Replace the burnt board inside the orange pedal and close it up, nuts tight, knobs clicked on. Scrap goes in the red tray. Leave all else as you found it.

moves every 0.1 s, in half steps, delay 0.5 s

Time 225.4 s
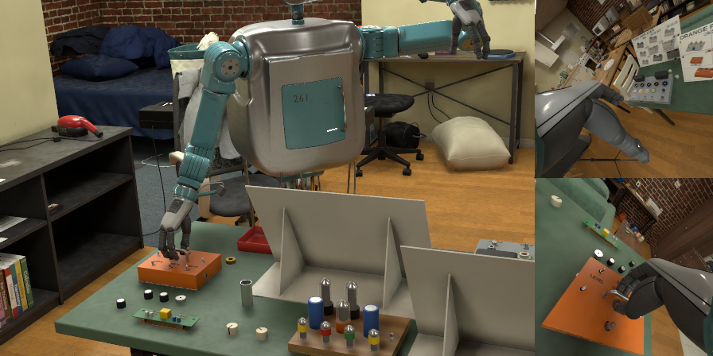C518 R429684676500600500441500419019t516532623i523565625m507566624e437651767 L626578740500600500459500591096t515512623i521394624m504394625e646574811

Rt500505500i500494500m500495500
Rt500505500i500494500m500495500
Rt500505500i500494500m500494500
Rt500502500i500497500m500499500
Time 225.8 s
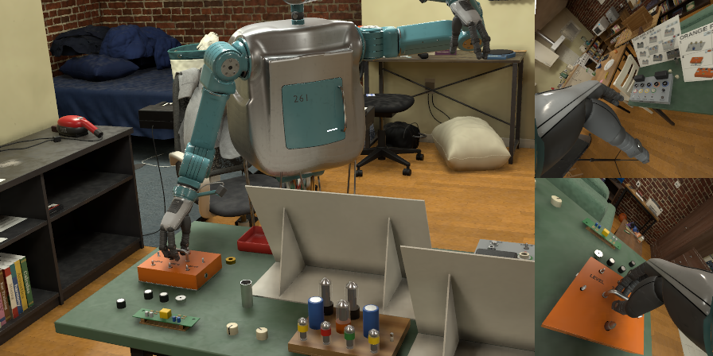C518 R429684676500600500441500419013t515533625i524561626m507561625e437651767 L626578740500600500459500591096t515512623i521394624m504394625e646574811

Rt500505498i499498499m500498499
Rt501509496i499497498m499498498
Rt501513495i498495498m499495497
R500494500t501507497i499497498m500498498
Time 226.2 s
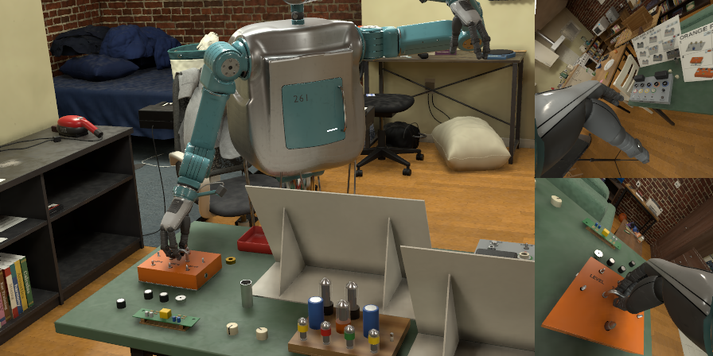C518 R429684676500600500441500419001t515539625i524554626m507555626e437651767 L626578740500600500459500591096t515512623i521394624m504394625e646574811

R500486500t501507498i499497499m500498499
R501478498m500497499
R501470498t501509497i499496499
R500460500t501510496i499495498m500495498
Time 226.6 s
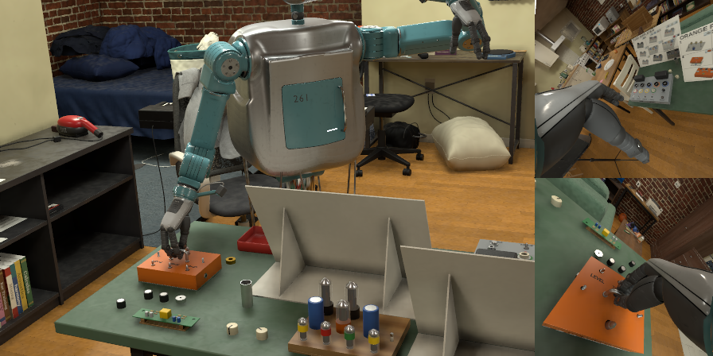C518 R429685676500600500441500419000t515542624i524552625m506552625e437651768 L626578740500600500459500591096t515512623i521394624m504394625e646574811

R500454500i499494498
R500454500t501510496
R500454500500502500500
R500458500
